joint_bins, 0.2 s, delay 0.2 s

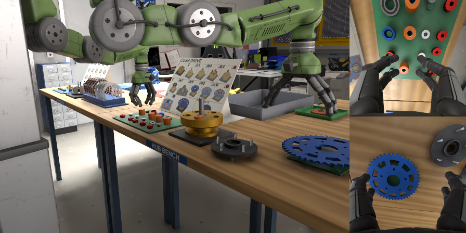R joints 27 -1 80 24 134 128 17, 506 -413 1002, 0 -1 -100, 0 100 -1, 126, tips 18 -85 140, 18 85 140, -18 85 140, -18 -85 140. L joints 13 6 56 35 41 -120 20, 559 311 924, 0 0 -100, -99 12 0, 38, tips 18 27 146, 18 -27 147, -18 -27 146, -18 27 146. Torso joints 804. Base. Camera -272 -695 1183, 70 67 -25, 69 -72 -3

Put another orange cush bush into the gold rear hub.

128 128 128 128 128 128 128 255 128 128 128 128 128 128 128 128 128 128 128 128 130 132 125 126 127 129 125 77 128 128 128 128 128 128 128 128 128 128 128 128 128 128 128 128
